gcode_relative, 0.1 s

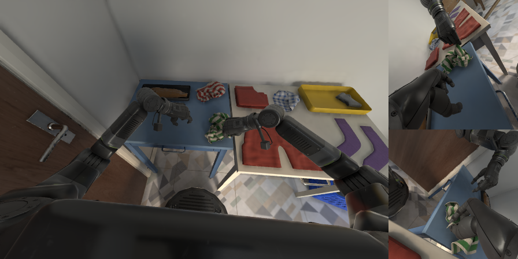R 408 -127 827, 18 2 -98, 0 100 2, 0, tips 11 41 123, 17 49 123, 6 45 63, -10 43 56, -22 41 51. L 451 98 853, 16 3 -99, -27 96 -2, 28, tips 15 -17 125, 15 -76 125, 6 -43 74, -10 -40 67, -22 -39 60. Base. Head 5 55. Camera 82 6 1373, 54 5 -84, 9 -100 0

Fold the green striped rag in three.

T1 G91 G1 X-0.6 Y-2.7 Z0.8
T2 G91 G1 X0.0 Y0.0 Z0.0 A0.0 B0.0 C0.0 S27.5
